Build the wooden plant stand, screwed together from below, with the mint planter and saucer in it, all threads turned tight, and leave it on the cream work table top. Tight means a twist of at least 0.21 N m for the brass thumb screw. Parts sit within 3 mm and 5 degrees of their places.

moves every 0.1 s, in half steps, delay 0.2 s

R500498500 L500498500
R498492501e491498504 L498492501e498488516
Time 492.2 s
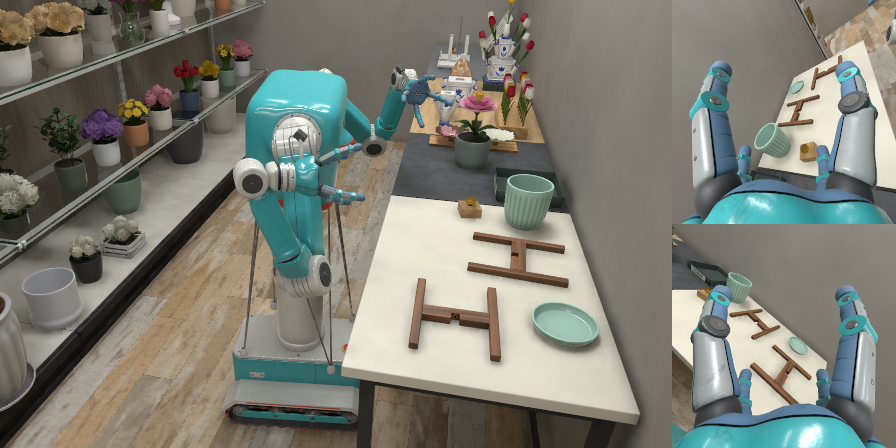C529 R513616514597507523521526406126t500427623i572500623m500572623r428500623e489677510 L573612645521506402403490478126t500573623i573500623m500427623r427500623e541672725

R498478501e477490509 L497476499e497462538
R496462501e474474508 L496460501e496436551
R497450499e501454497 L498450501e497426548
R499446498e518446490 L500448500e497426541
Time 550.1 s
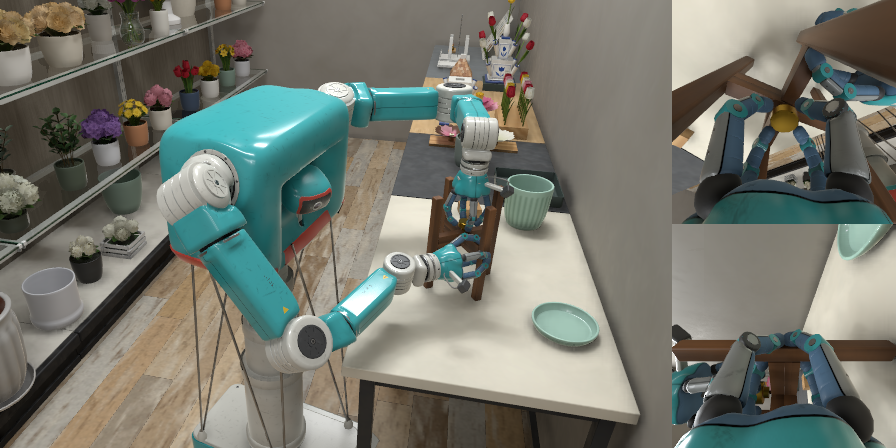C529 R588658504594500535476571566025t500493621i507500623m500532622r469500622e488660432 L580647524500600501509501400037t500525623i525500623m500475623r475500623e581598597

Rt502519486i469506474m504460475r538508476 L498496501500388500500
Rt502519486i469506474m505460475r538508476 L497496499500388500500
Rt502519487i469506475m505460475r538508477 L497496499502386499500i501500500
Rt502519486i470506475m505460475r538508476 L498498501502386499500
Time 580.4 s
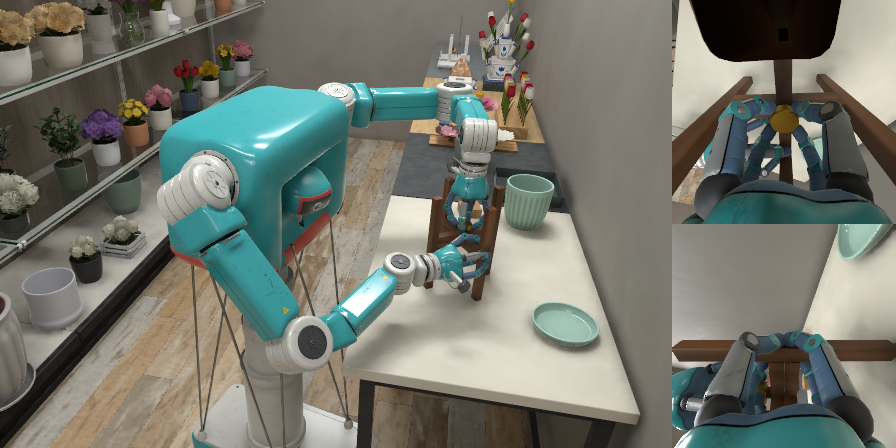C529 R588658504594500534476571566025t500493621i507500623m500531622r469500622e488660432 L579648524500600500549500587029t500521624i521500623m500479623r478500623e581598597

Rt503519486i469507474m508460475r533511482 L498498501500612500500t500487495i487500493m500513493r513500494
Rt503519486i469507473m508460475r533511482 L498498501500612500500t500485494i484500491m500516492r517500492
Rt503519486i469507473m508460474r533511482 L498496501500612500500
Rt503519486i469507473m508460474r533511482 L497496499500614500500r516500493
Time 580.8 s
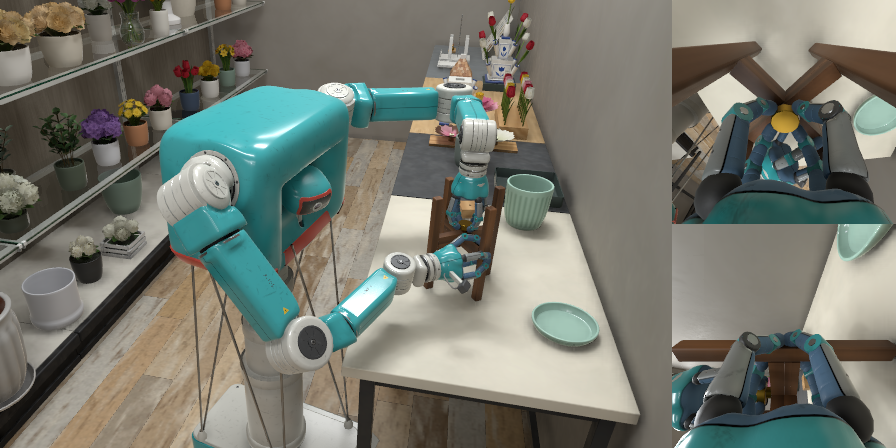C529 R588658504594500534476571566025t500493621i507500623m500531622r469500622e488660432 L579648524500600500596500526026t500520623i519500623m500481623r479500623e581599597

Rt503519486i469507474m508460475r533511482 L497496499500614500500t500485493i482500491m500517491r518500492
Rt503519486i469507474m508460475r533511482 L497496499498612501500t500484492i481501489m500519490r519501491
Rt503519486i469507473m508460474r533511482 L497496499498592501500t500483492i479501488m500521489r521501490
Rt503519486i469507473m508460475r533511482 L497496499500554500500t500482491i478501487m500522488r521501489
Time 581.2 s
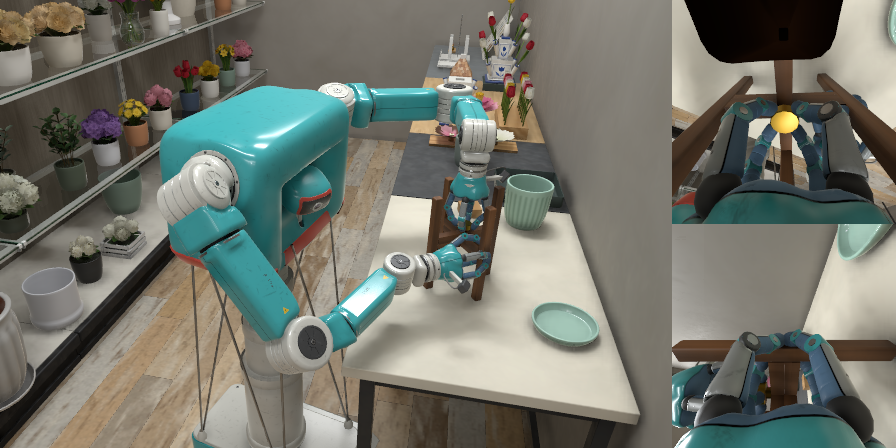C529 R588658504594500535476571566025t500493621i507500623m500531622r469500622e488660432 L579648524501600501584500446025t500520623i519500623m500481623r480500623e581599597

Rt503519486i469507473m508460474r533511482 L497496499500538500500i478501488
Rt503519486i469507473m508460474r533511482 L497496499500548500500i478501488r521501489
Rt503519486i469507473m508460474r533511482 L498496501500560500500
Rt503519487i469507474m508460475r533511483 L498496501500564500500
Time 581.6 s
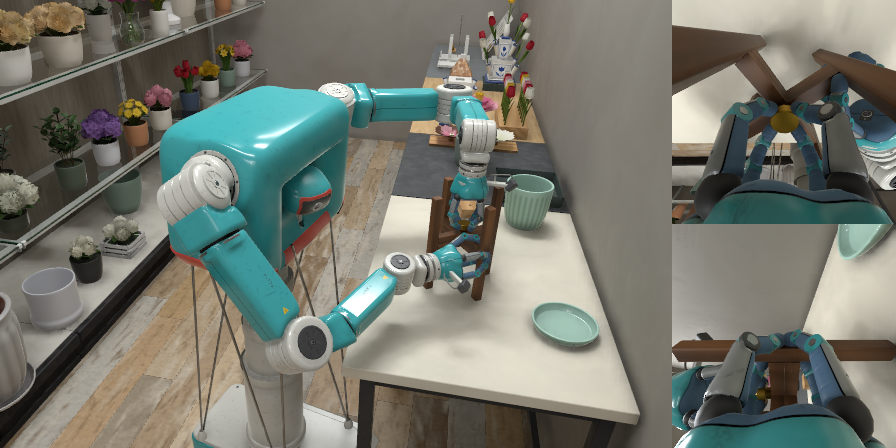C529 R587658504594500535476571566025t500493621i507500623m500531622r469500622e488660432 L579648524500600500548500412025t500519623i518500623m500481623r480500623e581599597

Rt503519486i469507474m508460475r533511483 L497496499500564500500e500492500
Rt503519486i469507474m508460475r533511483 L497496499500566500500
Rt503519486i469507473m508460475r533511483 L497496499500566500500
Rt503519486i469507473m508460475r533511483 L498496501500566500500
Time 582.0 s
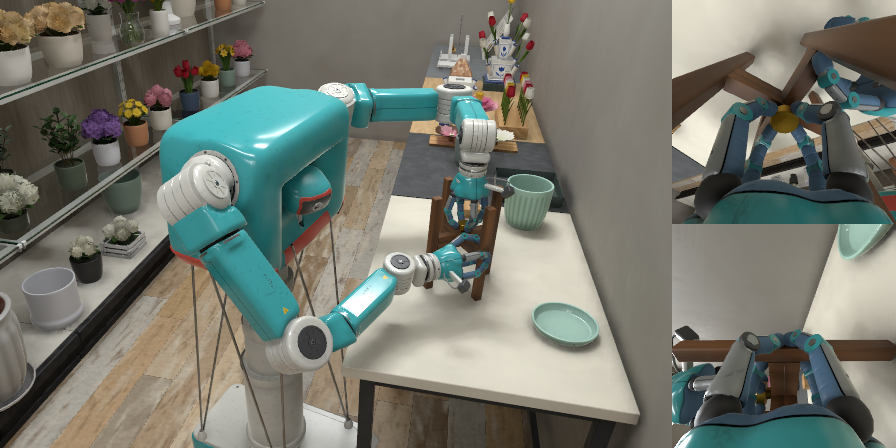C529 R587657504594500535476571566025t500493621i507500623m500531622r469500622e488660432 L579648524500600500504500400025t500519623i518500623m500481623r480500623e581599597

Rt503519486i469507473m508460475r533512483 L498496501500566500500
Rt503519486i469507473m508460474r533512482 L497496499500566500500
Rt503519486i469507474m508460475r533512483 L497496499500566500500
Rt503519487i469507474m508460475r533512483 L498496501500566500500t500483492i478501488r522501489
